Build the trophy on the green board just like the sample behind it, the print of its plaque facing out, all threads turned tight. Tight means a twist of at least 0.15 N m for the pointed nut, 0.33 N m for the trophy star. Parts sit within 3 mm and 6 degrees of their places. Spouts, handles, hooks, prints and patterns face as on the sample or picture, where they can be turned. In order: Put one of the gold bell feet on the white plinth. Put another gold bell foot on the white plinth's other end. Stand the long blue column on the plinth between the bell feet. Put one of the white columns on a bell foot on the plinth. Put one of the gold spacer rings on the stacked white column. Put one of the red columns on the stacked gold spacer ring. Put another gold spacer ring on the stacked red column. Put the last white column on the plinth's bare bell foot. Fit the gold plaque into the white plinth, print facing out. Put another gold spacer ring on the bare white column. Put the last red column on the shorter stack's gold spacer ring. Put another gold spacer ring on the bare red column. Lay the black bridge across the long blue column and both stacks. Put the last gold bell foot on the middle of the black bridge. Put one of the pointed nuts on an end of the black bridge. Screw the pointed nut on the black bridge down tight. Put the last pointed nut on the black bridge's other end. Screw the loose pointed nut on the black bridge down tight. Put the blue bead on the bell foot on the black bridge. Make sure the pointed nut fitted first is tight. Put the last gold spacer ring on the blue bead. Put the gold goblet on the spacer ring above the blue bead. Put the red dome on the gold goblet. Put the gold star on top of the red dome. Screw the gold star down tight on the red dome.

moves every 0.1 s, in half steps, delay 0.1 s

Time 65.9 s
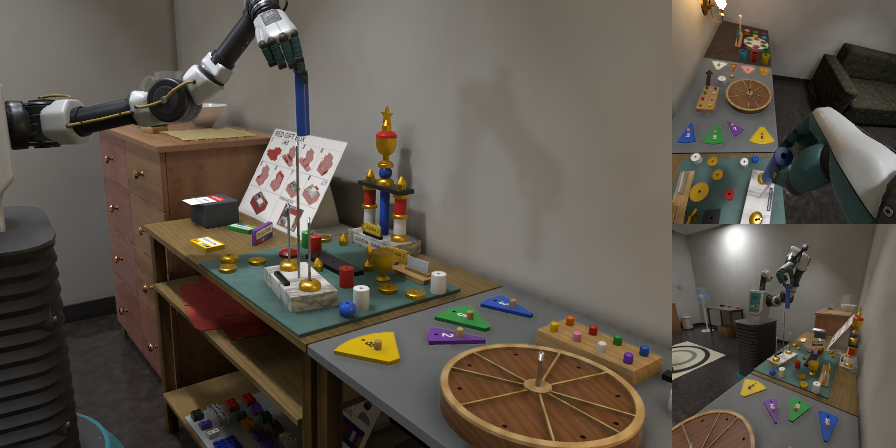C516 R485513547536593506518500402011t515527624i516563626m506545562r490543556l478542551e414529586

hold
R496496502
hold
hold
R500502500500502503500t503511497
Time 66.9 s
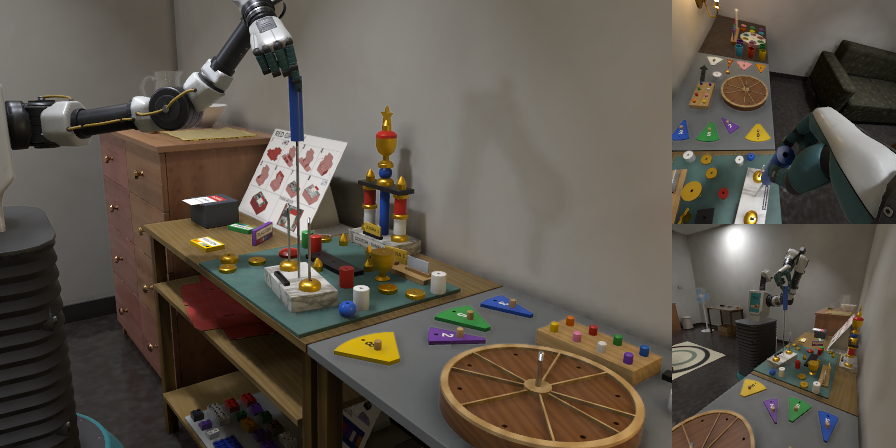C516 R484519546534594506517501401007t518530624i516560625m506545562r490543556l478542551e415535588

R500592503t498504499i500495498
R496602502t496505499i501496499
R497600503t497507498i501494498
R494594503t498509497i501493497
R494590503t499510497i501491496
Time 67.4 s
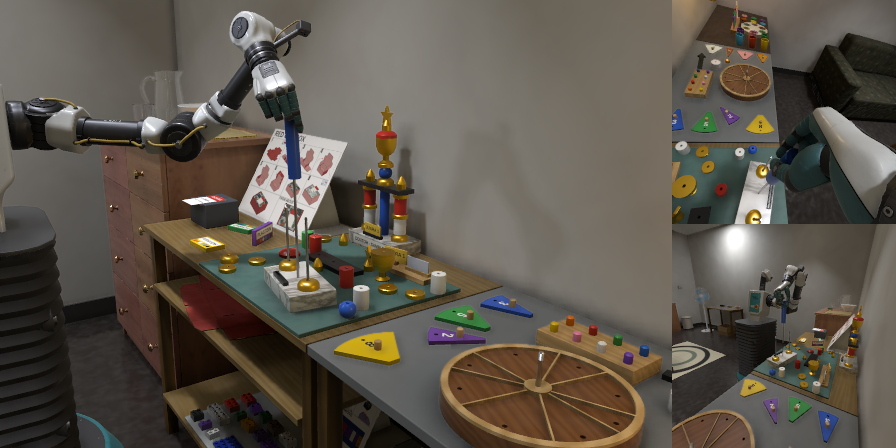C516 R485542546533594507517501402000t518537622i517553623m506545562r490543556l478542551e415552600

R494588503t500510496i502489495
R496590502t499510497i502489496
R494602500i502489496
R496602502i502488495
R494596503t498512496i502487495
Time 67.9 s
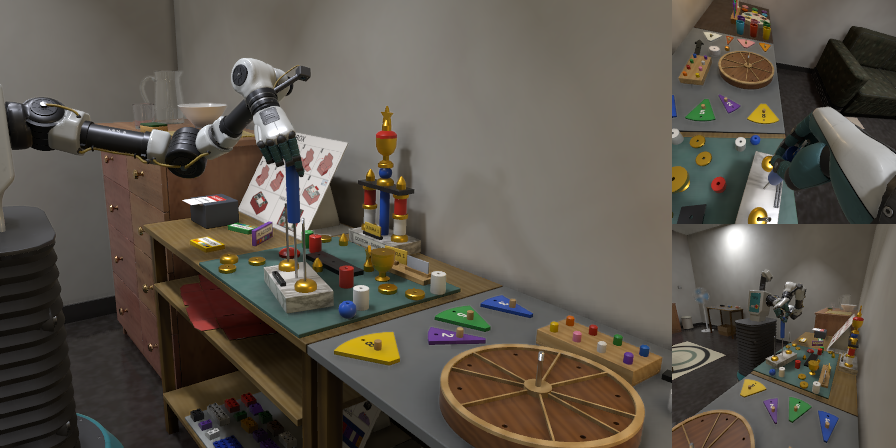C516 R485564546534594507517501402000t519540622i518551623m506545561r490543556l478542551e413561612

R493594502
R494586500i500487494
R493568499t498513495i499486494
R494546500
R493522499
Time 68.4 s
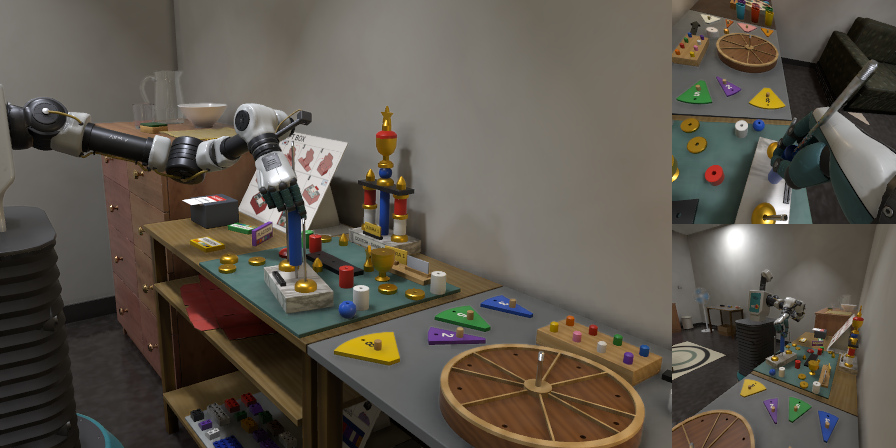C516 R485584546534594507517501402000t520540622i522550624m506545562r490543556l478542551e410566619

Rt498514495i498486493
hold
hold
Rt498511496i502487495
Rt498513495i503485494
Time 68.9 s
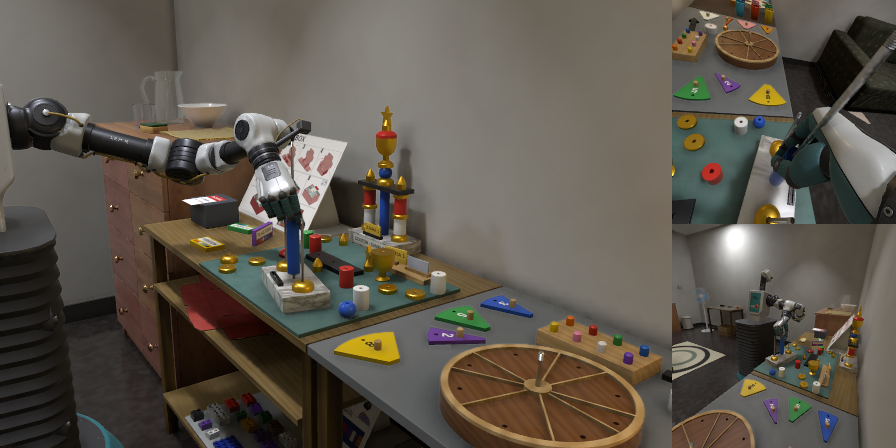C516 R485586546534594507517501401000t519540623i517551624m506545561r490543556l478542551e410566620

Rt498514495i503484493
R497500500t498515494i503483492
R497506500
R497512500
R499516501
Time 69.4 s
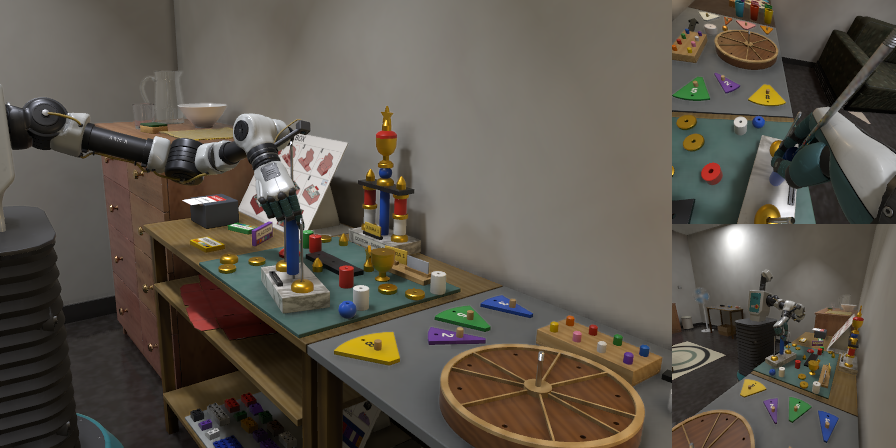C516 R485587546534594507517501401000t518540623i519550624m506545561r490543556l478542551e409567620

R499512501
hold
hold
hold
Rt498510496i500490495
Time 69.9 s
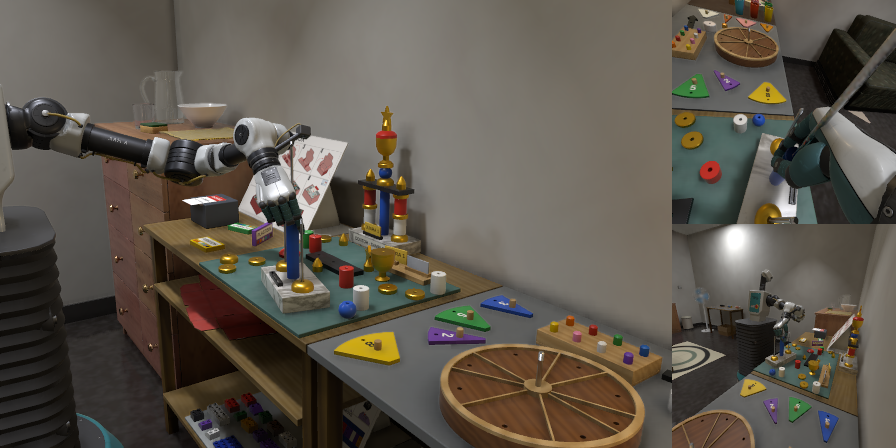C516 R485589546534594507517501401000t518540623i519550624m506545561r490543556l478542551e409567620

Rt500502499i500498499
Rt500498500i500501500m500500501
Rt500496500i501503500m500500501
Rt499494500i500508500r500499501l500500501
Rt498480501i499525501m500497505r500498504l501498503
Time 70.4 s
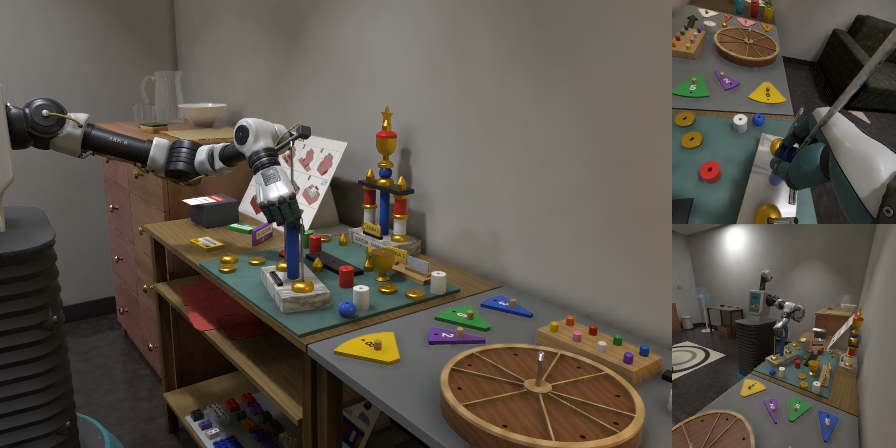C516 R485589546534594507517501401000t519536623i519554624m506545561r490543556l478542551e409567620

Rt497479501i497530500m500499507r500499503l501497504
Rt497485501i497518500m500499512r500498506l500499504
Ri498505500m500501511r500500504l500499502
Ri499497501r500500504l500500502
Rm500502509r500500502
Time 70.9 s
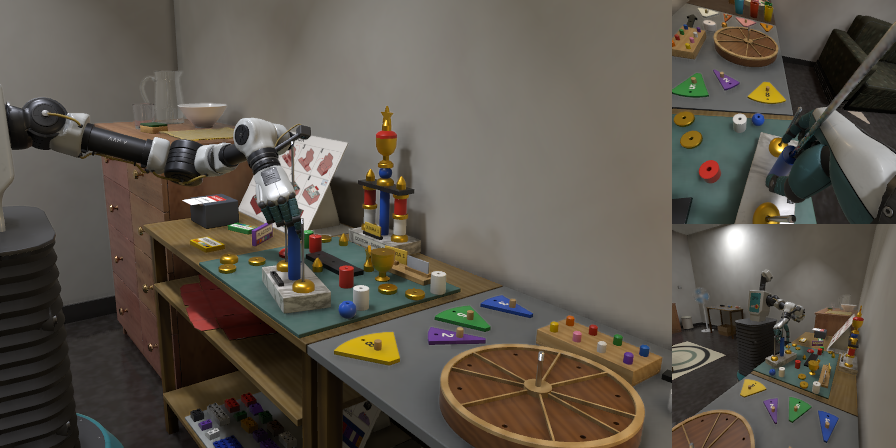C516 R485589546534594506517500401029t515516624i515578625m506543573r490541563l478539556e409567620

Ri500499500m500502508r500500502l501500502
Rr500500502
Rr500500502l500500502
R499504499r500499501l500500502
R496504499r500499501
R491502497m499502504
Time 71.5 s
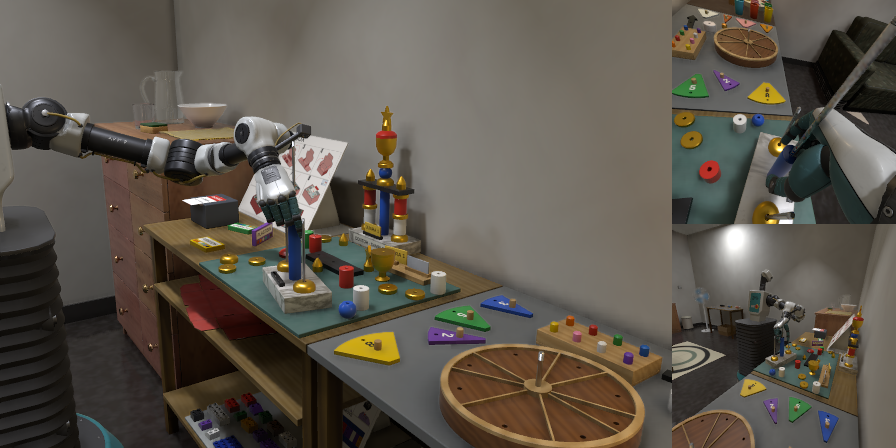C516 R485588546533594506517500401029t515516624i515577625m506543577r490540566l478539559e409567620

R490500499m499501503
R487500499
R487498499m500501502
R489496500
R490492499m500499500
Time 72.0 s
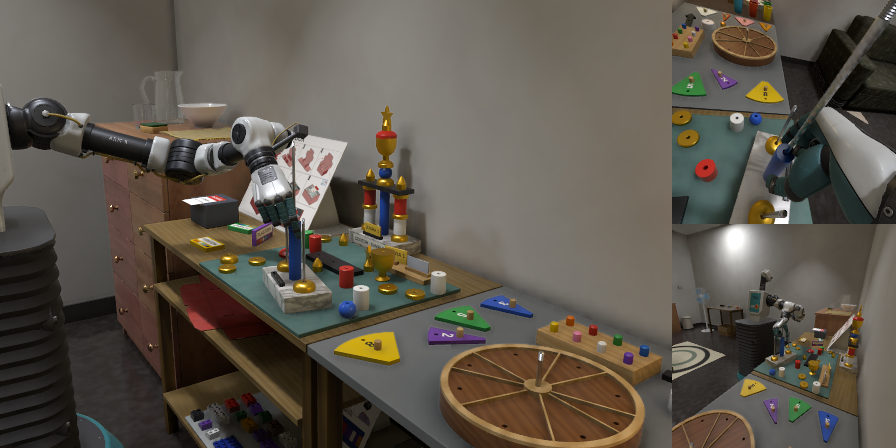C516 R483589545533594506517501401030t515516624i515578625m506545579r490540566l479539560e409566621

R490492499m500498497
R490494499m500498496
Rm500499498
Rm500500498
Rm500501498
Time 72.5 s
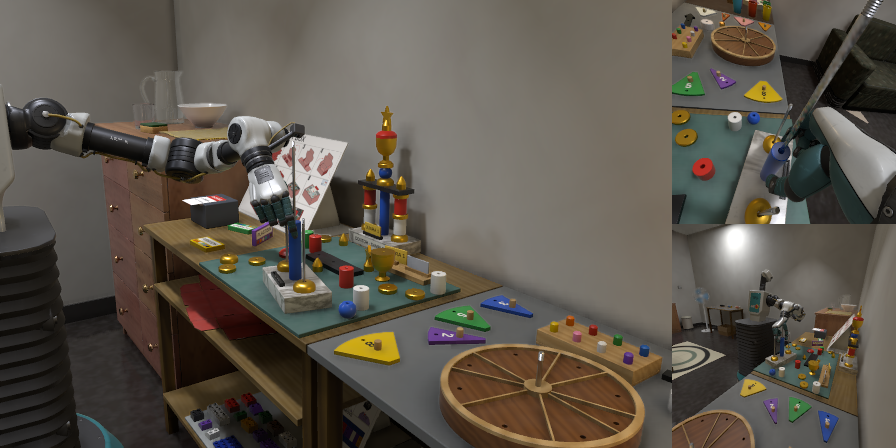C516 R482588545533594507517501401029t515516624i515578625m506544574r490540566l479539560e409566622

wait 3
R500494500
hold
hold
R497498500
hold
Rt500498500i500502500
R484482499
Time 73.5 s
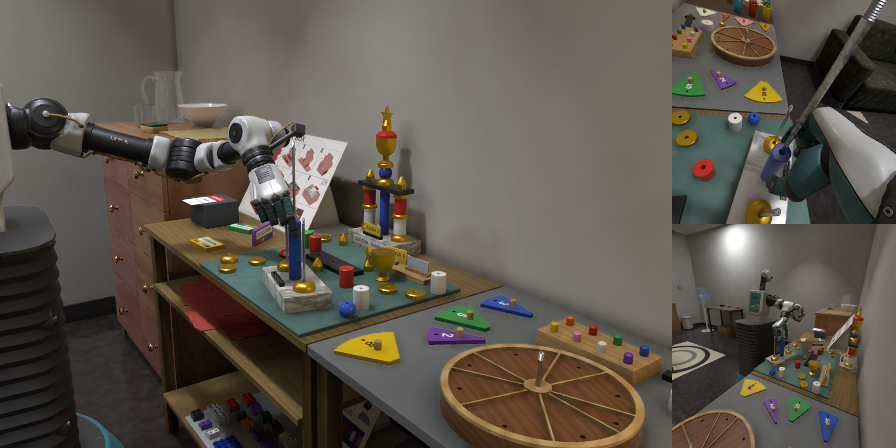C516 R482588545533594507517501401029t515516624i515578625m506544574r490540566l479539560e409566622

R467464497500498497500
R463442496501496496500
R473428497501496493500
R490412499501498493500
R503400500501498493500
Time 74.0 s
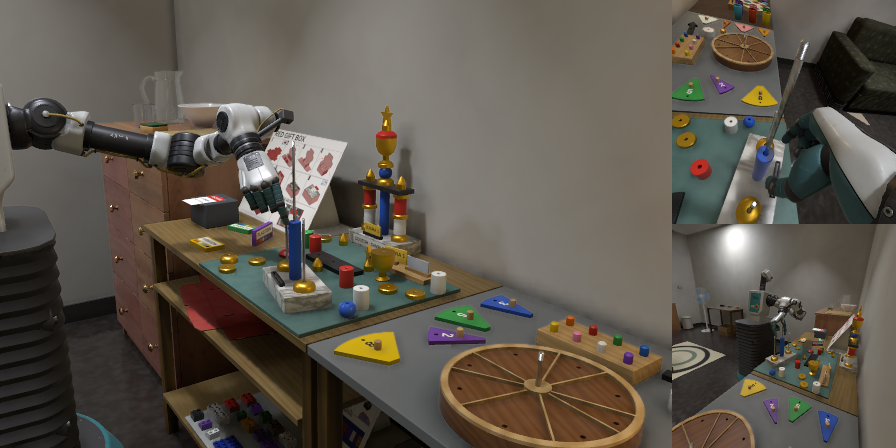C516 R477577544536593508519501402032t515514624i515579625m506544574r490540566l479539560e410561623

R511396500501498493500
R514394500501498493500
R515392498501498493500
R518394498501498493500
R523408499501498493500
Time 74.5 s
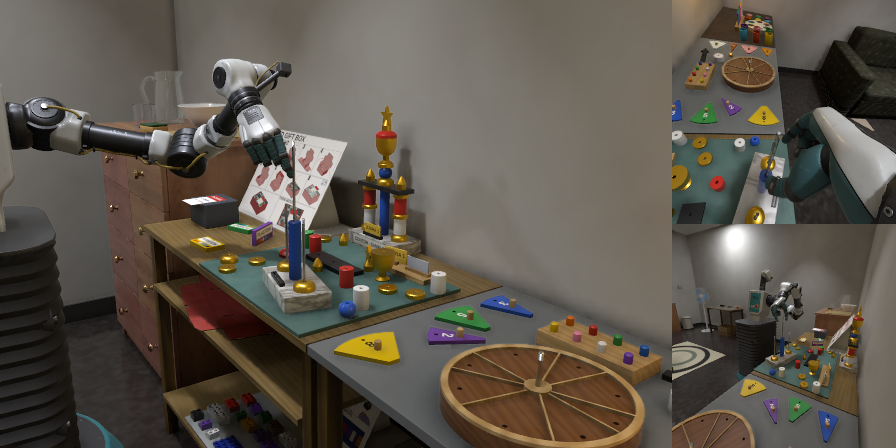C516 R481552544541591509521500402032t515514624i515579625m506544574r490540566l479539560e414558607

R530426503503498491500
R538448509503498491500
R544466511503498491500
R534482510501498493500
R516492507501498496500
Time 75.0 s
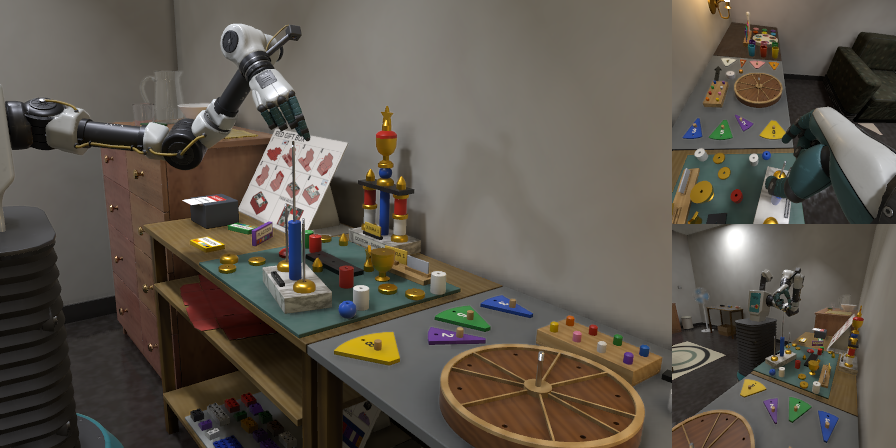C516 R490538546546588511522501402032t515514624i515579625m506544574r490540566l479539560e415551598

hold
hold
R496496499
B498500499
B494499497
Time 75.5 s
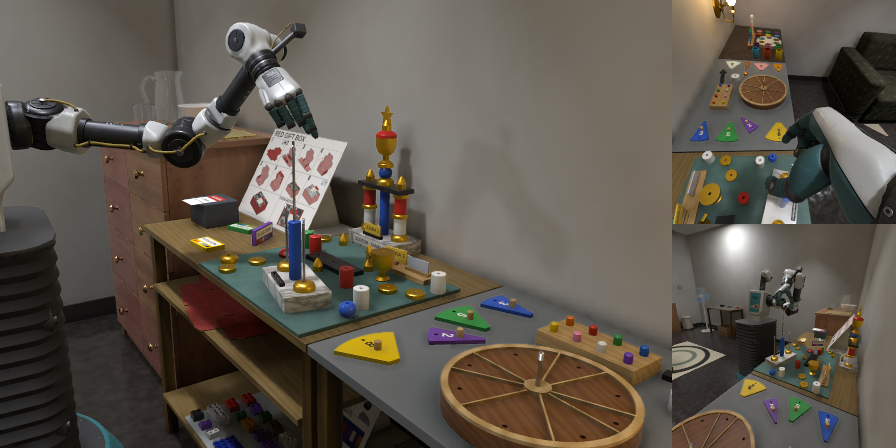C516 R491538546547587512523501403032t515514624i515579625m506544574r490540566l479539560e415551597

B488498493
B483497490
B477496487
B471495484
B466494481
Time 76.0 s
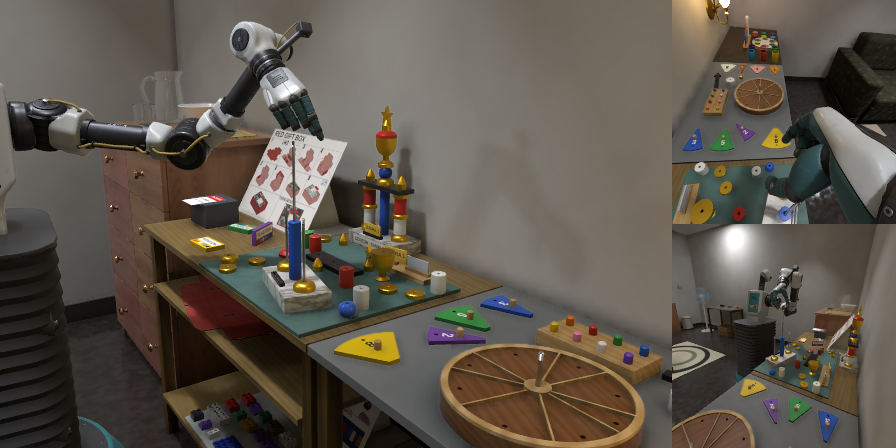C516 R496538533548587510519501402032t515514624i515579625m506544574r490540566l479539560e423551585

B462493478
B457493476
B453492473
B449492471
B445491469
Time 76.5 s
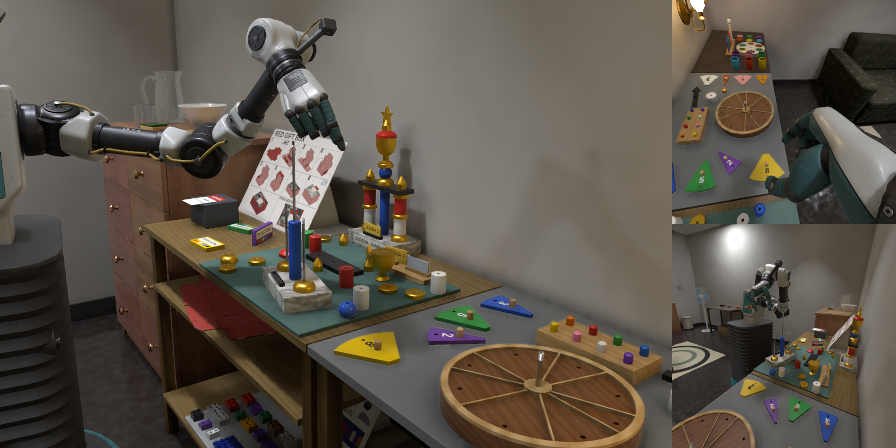C516 R507538499548587506511501401032t515514624i515579625m506544574r490540566l479539560e440551555

B442491468
B440490466
B437490464
B436490464
B434490463
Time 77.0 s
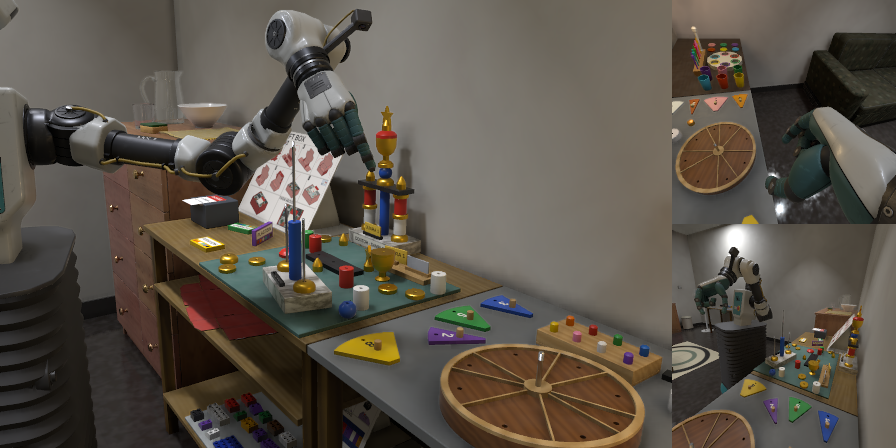C516 R517538448548587500498501400032t515514624i515579625m506544574r490540566l479539560e458551512

B434490463
B433490462
B434490463
B434490463
B436490464
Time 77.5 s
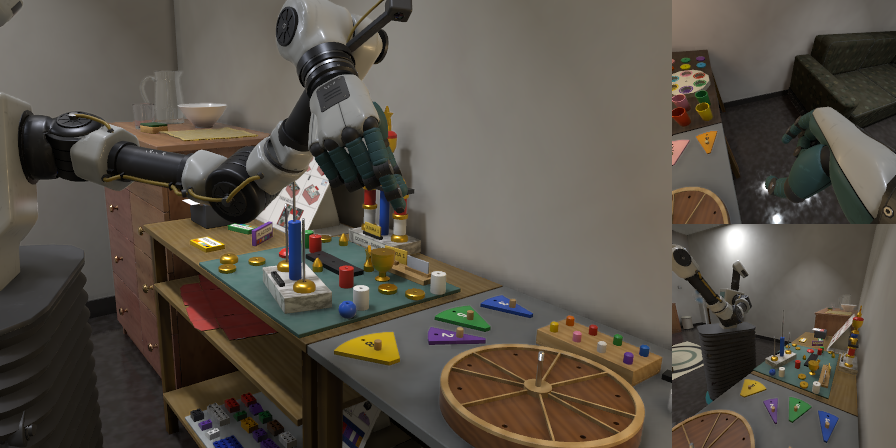C516 R521538391548587493484501401032t515514624i515579625m506544574r490540566l479539560e471551463

B437490464
B440491466
B442491467
B445491469
B449492471
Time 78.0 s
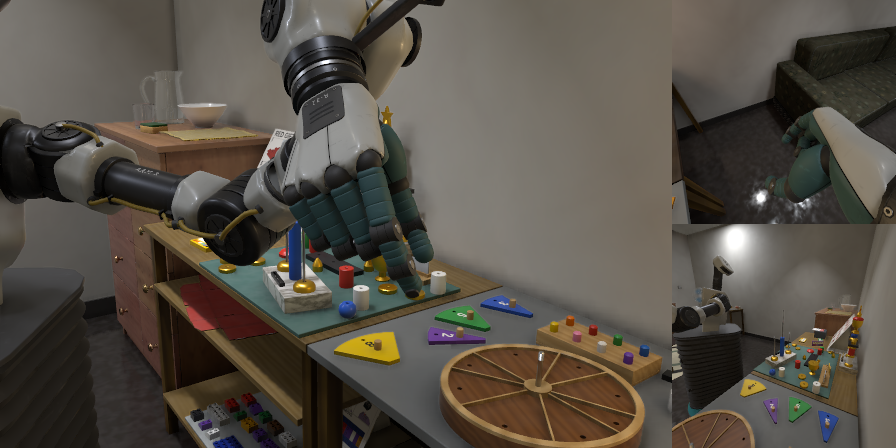C516 R518538339547587487472501404032t515514624i515579625m506544574r490540566l479539560e478551417

B453492473
B457493476
B461493478
B466495481
B471495484
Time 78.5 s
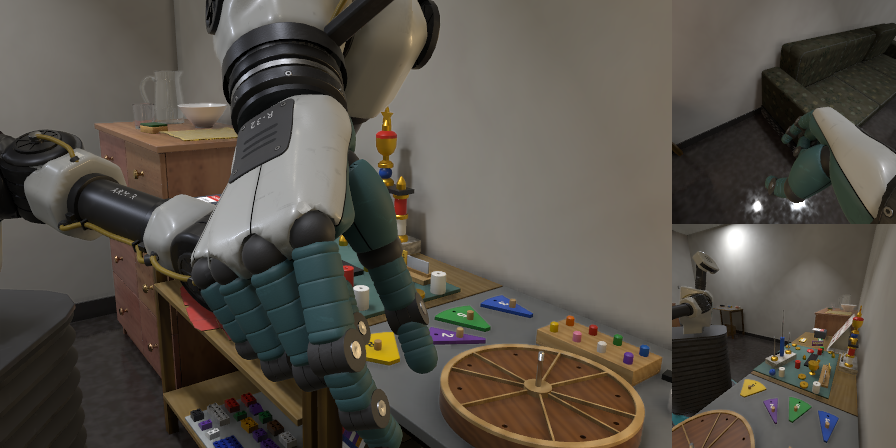C516 R511538302545587483463501407032t515514624i515579625m506544574r490540566l479539560e478551385

B477496487
B483497490
B488498493
B493499496
hold
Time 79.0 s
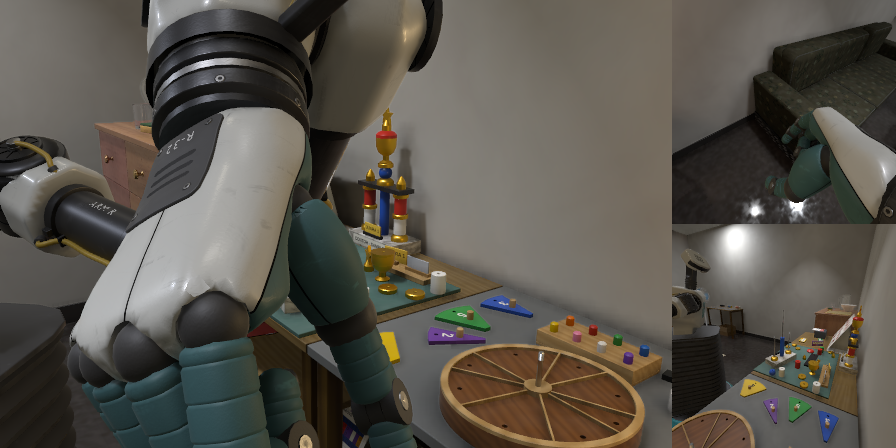C516 R507538286545587481460501409032t515514624i515579625m506544574r490540566l479539560e478551373

hold
hold
hold
hold
hold
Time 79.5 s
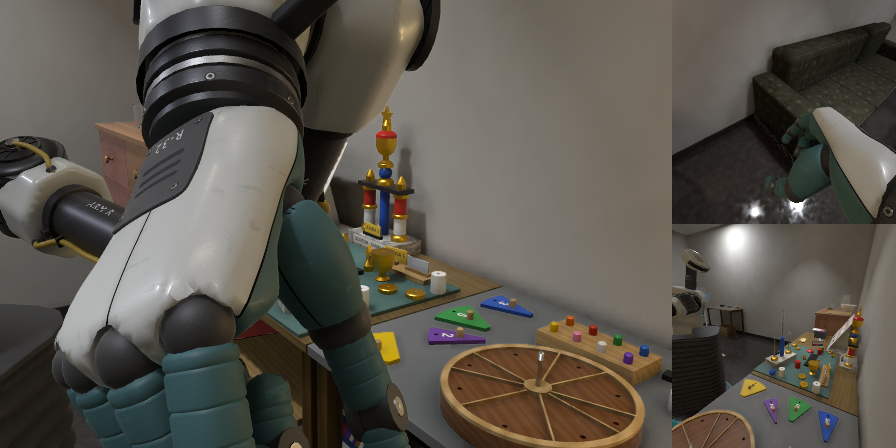C516 R507538286545587481459501409032t515514624i515579625m506544574r490540566l479539560e478551373

hold
Re493504493
Re487506488
R497496503e480508484
Re477504484
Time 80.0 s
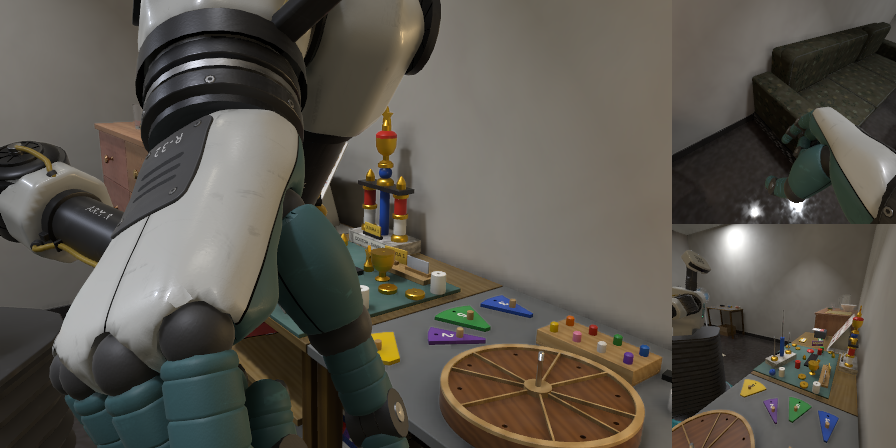C516 R507538286544588481459501409032t515514624i515579625m506544574r490540566l479539560e476552371

Re477504487
Re477502489
Re481498494
R497496503e484498496
Re492498500
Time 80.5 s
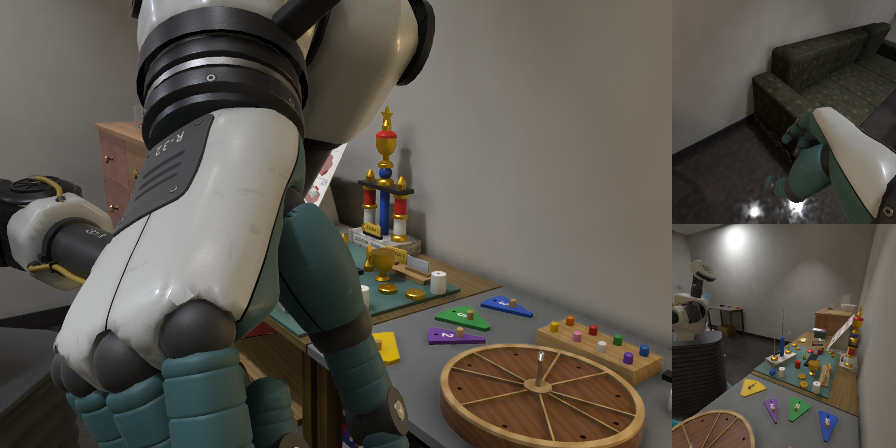C516 R507538286544588481459501409032t515514624i515579625m506544574r490540566l479539560e470553368

hold
hold
hold
R521494530501494501500
R545490561500488503500
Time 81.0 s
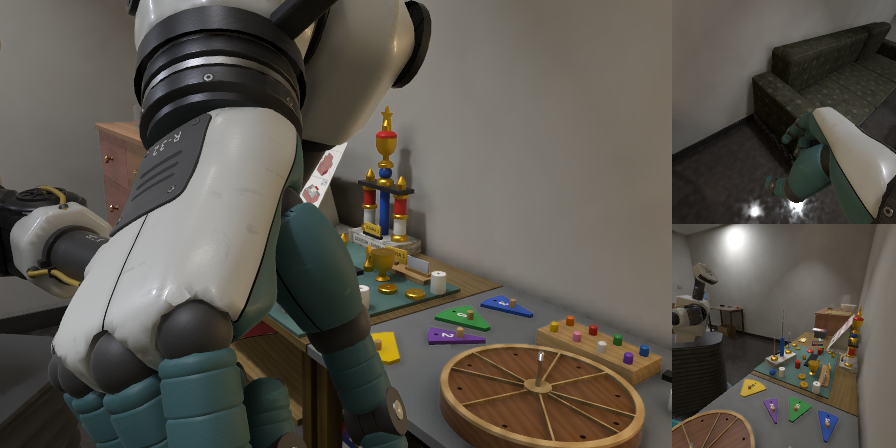C516 R507538286545587481459501409032t515514624i515579625m506544574r490540566l479539560e470553369

R568488585500482506500
R575488592500480506500
R575486595503480506500
R574486594503480506500
R575486592502480507500
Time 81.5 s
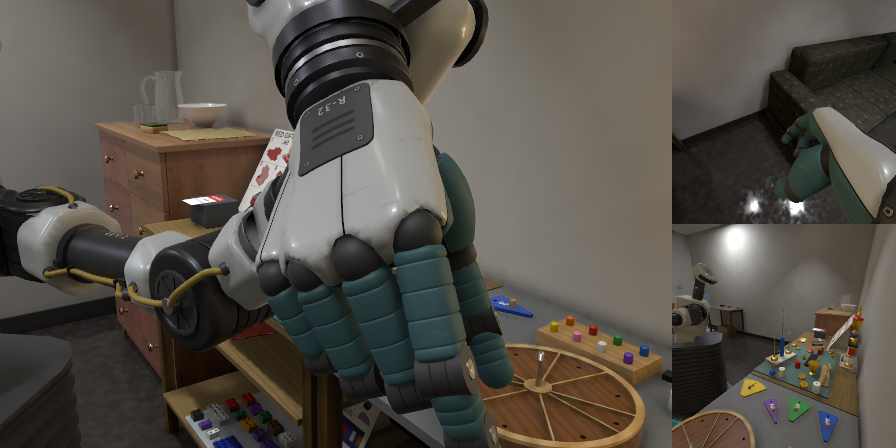C516 R524536306543590489474501404032t515514624i515579625m506544574r490540566l479539560e481553380

R577488594500480506500
R577488596500480506500
R576488598502478504500
R573488595500480506500
R571490597500480506500
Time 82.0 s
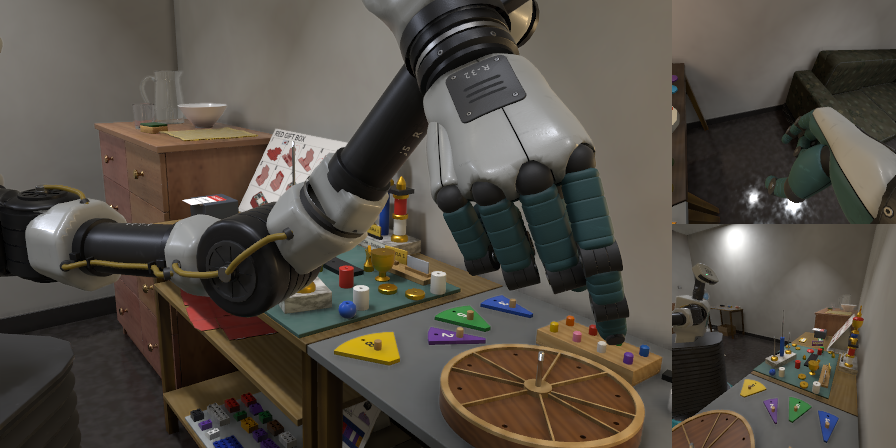C516 R543534329540592497491501400032t515514624i515579625m506544574r490540566l479539560e488549392

R568492600500480506500
R566492602500480506500
R563492603500480506500
R560494605500480506500
R556496607500482506500
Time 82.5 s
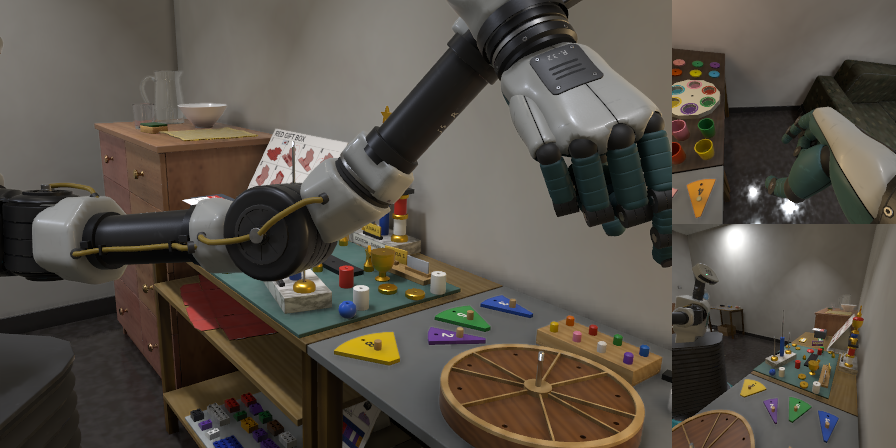C516 R560533354534594502507500400032t515514624i515579625m506544574r490540566l479539560e491545402

R550496610500482506500
R545498610500482506500
R542502613500480503500
R539506613500482503500
R534506613500482503500
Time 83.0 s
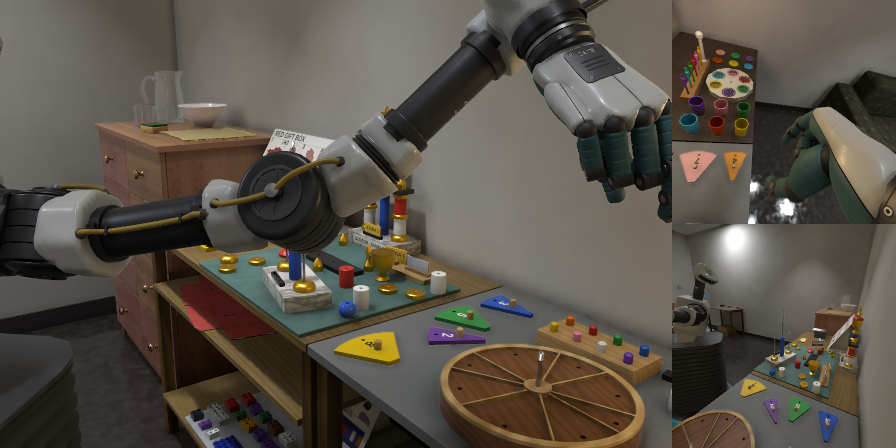C516 R573533382529595507522500403032t515514624i515579625m506544574r490540566l479539560e493541410

R528508614499482504500
R524512615500482503500
R520518617500482503500
R512520616501482501500
R507524616500482500500
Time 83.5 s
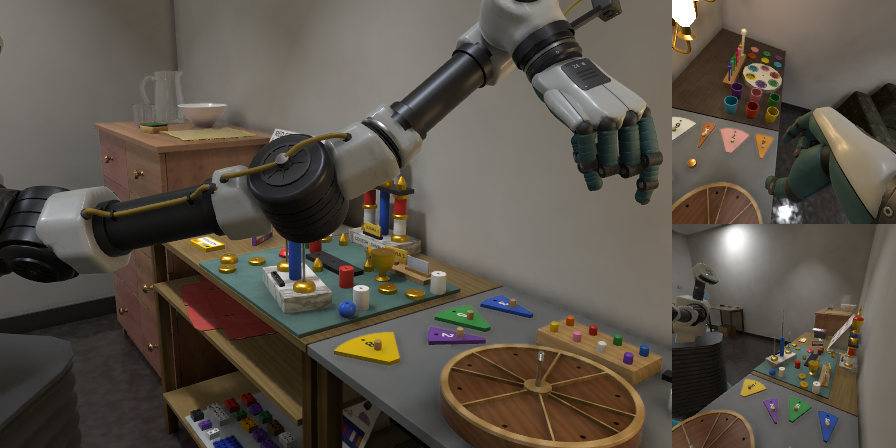C516 R580537410525596509536500407032t515514624i515579625m506544574r490540566l479539560e494539417

R502526615501482499500
R501530613501482499500
R497534612503482500500
R491538612501484499500
R488540609501484499500
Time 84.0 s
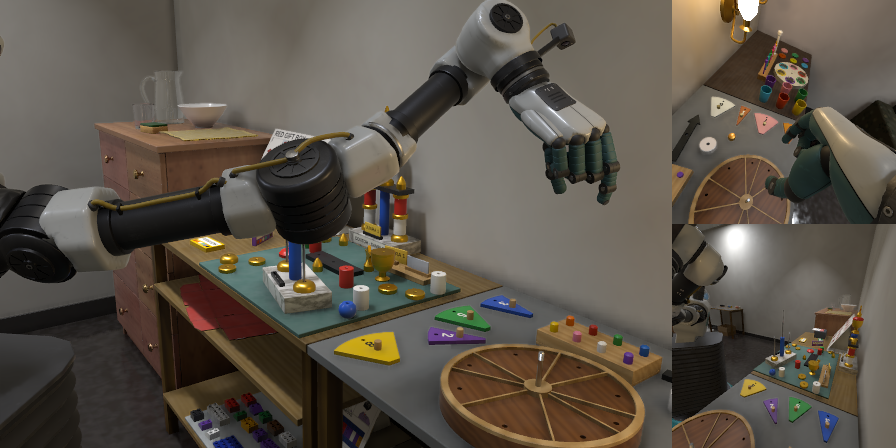C516 R581545439523596513549500413032t515514624i515579625m506544574r490540566l479539560e495542422

R485542609503482497500
R484544605503482497500
R481548605504484496500
R479550604504484496500
R478552603506482497500
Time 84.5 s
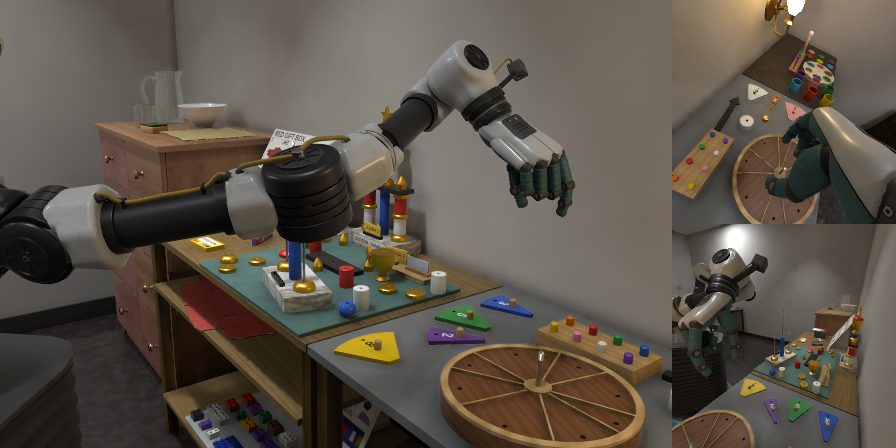C516 R578557467524596517561499421032t515514624i515579625m506544574r490540566l479539560e495542425

R478552600506482497500
R475554600507482496500
R475556600505484494500
R475558597505484494500
R475558597505482494500
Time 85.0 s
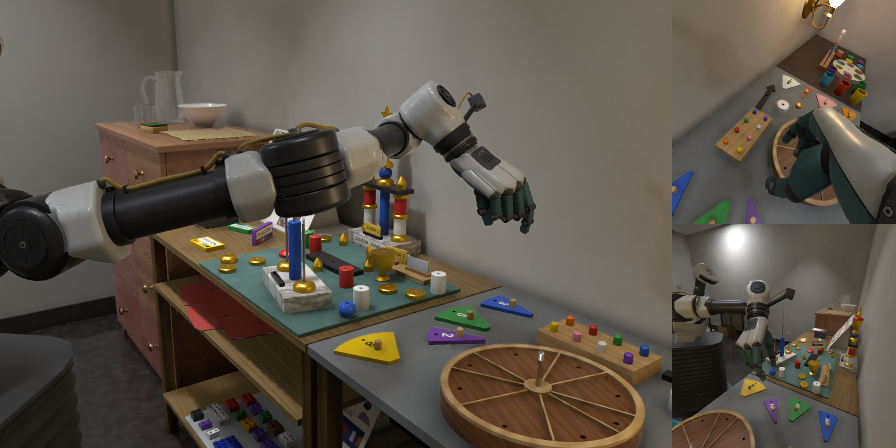C516 R573572492524594524571500430032t515514624i515579625m506544574r490540566l479539560e493534433

R474560596508482494500
R474560596508482494500
R475560594508482494500
R474560596508482494500
R474560596508482494500
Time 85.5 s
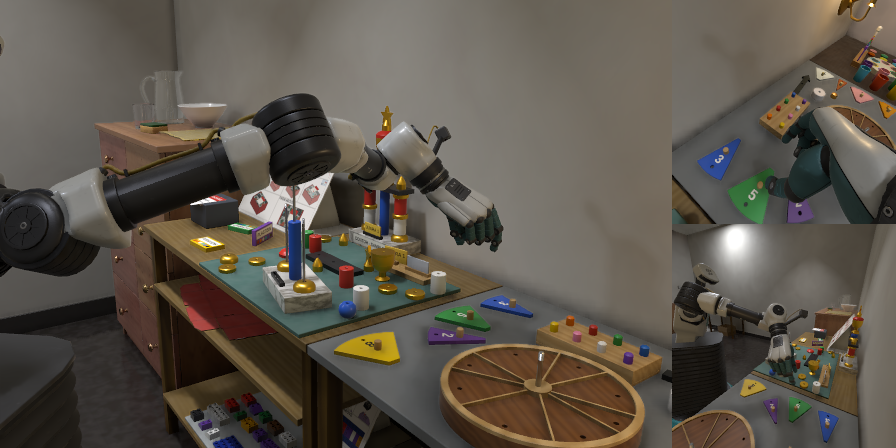C516 R568588517524591533581500441032t515514624i515579625m506544574r490540566l479539560e489528450

R474560596508482494500
R475560594510482495500
R473558593510484495500
R476552584507486496500
R478542573507486496500
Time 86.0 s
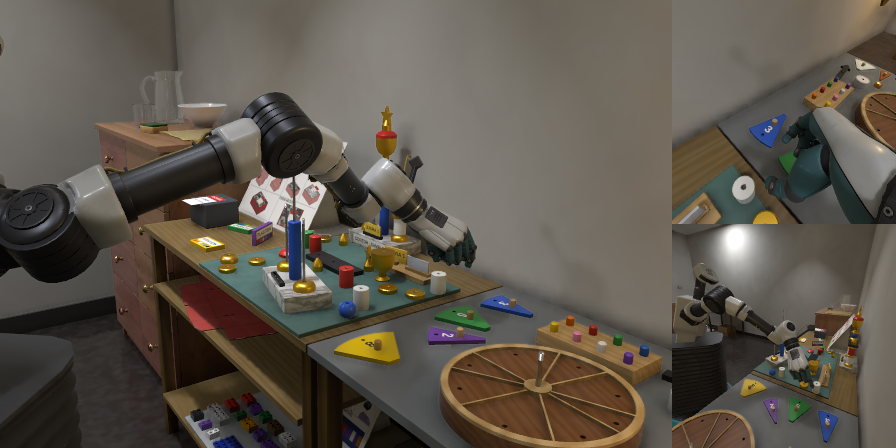C516 R562604541522588542588500453032t515514624i515579625m506544574r490540566l479539560e481533472

R486524544
hold
hold
hold
hold
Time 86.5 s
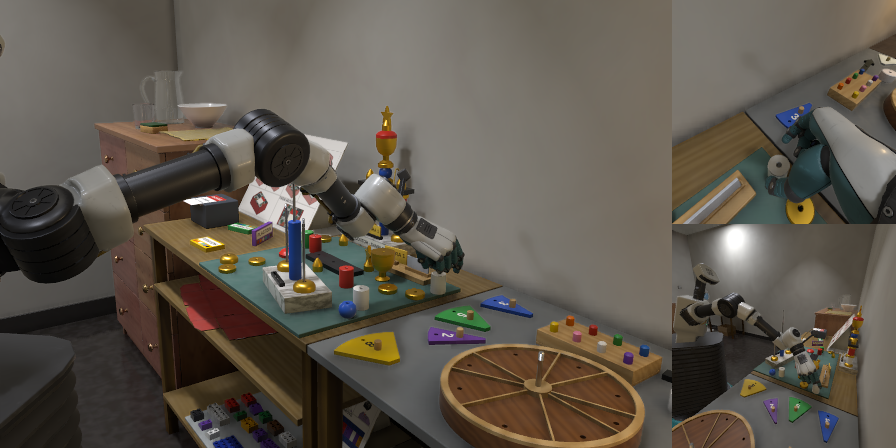C516 R560609549521587545590500457032t515514624i515579625m506544574r490540566l479539560e478537478

hold
hold
R496494493
R494494492
hold
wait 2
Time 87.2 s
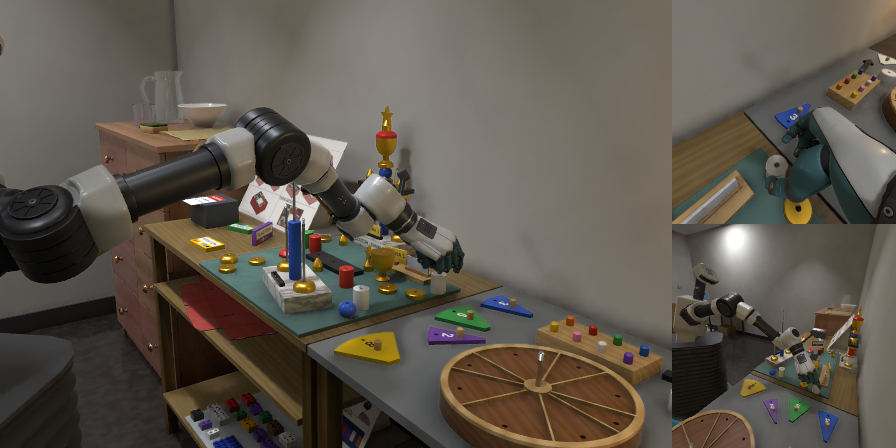C516 R559609548521587545590500457032t515514624i515579625m506544574r490540566l479539560e479536477

R496496496500492500500
R496496496500482500500
R496496496500474500500
R496496499500470500500
R494496500500470500500
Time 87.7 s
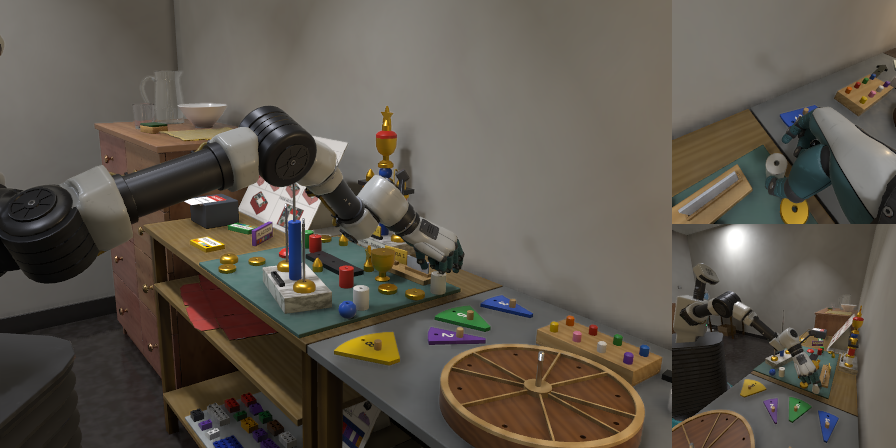C516 R559609549514587547596500471032t515514624i515579625m506544574r490540566l479539560e482535471

R494496500500476500500
R494496497501486499500
hold
hold
hold
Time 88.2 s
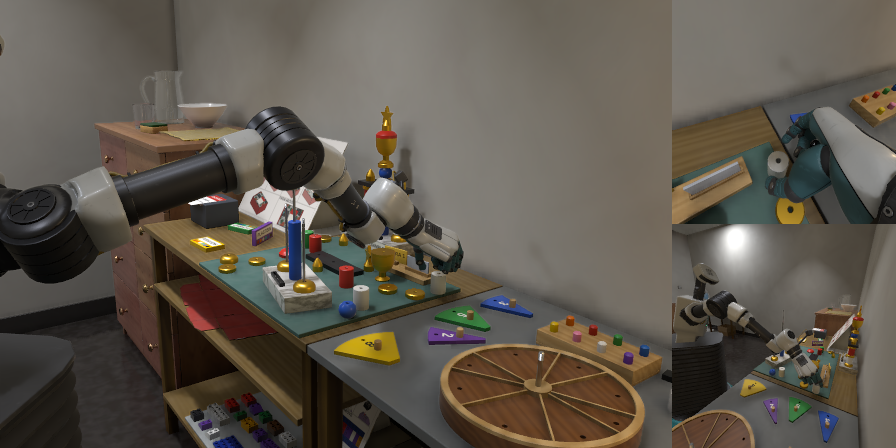C516 R558610549509587549598499482032t515514624i515579625m506544574r490540566l479539560e484535468

R497508497t500506500i500495500
R498522496
R498528496i500495500
R498520496501500501500t500504500i500495500
R497508497t500504500
R496500496t500504500i500495500
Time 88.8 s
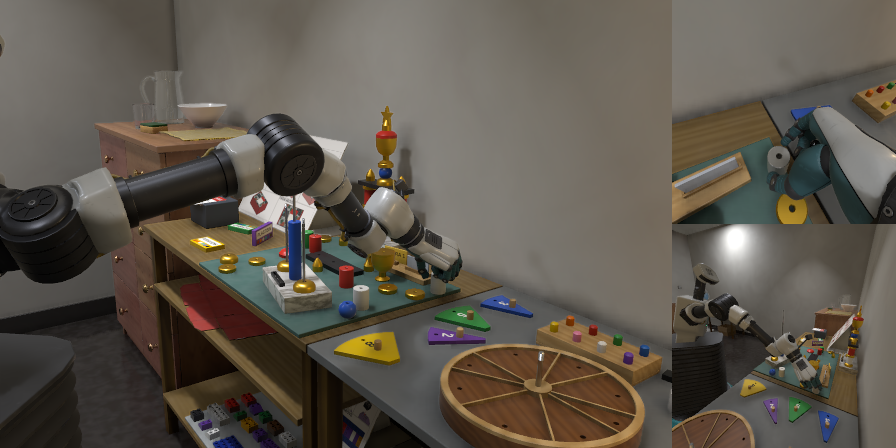C516 R559615549509587549598500482022t515521625i516573625m506544574r490540566l479539560e484538469

Rt500504500i500495500
Rt500504500
Rt500504500i500495500
Rt500501500i500499500
Rt500507498i500493498m500500499r500500499l500500499
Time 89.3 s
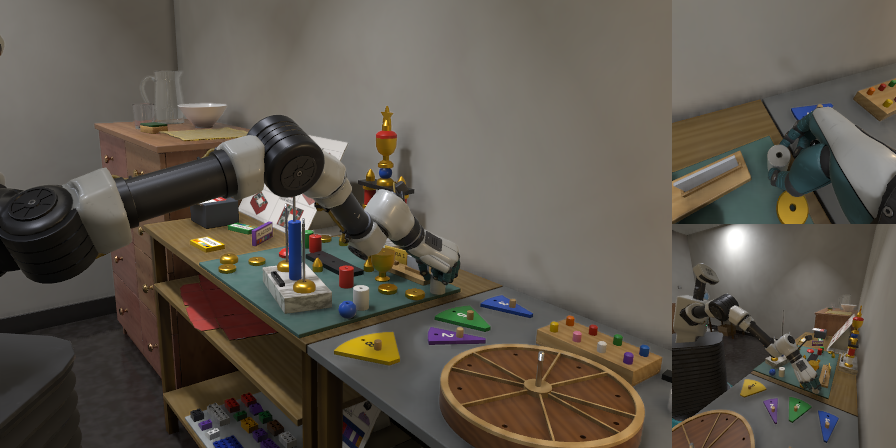C516 R558615549509586549598500482016t515525625i516568626m506544574r490540566l479539560e484538469

R493482496t501513496i501487496m500500497r500500497l500500497
R484456493t501517495i502483495l501500497
R466432487500498500500m500500497r500500497
R440422479500496500500t501516496m500500497r500500497l501501498
R423424474500494500500m500500497r500500497l501500498
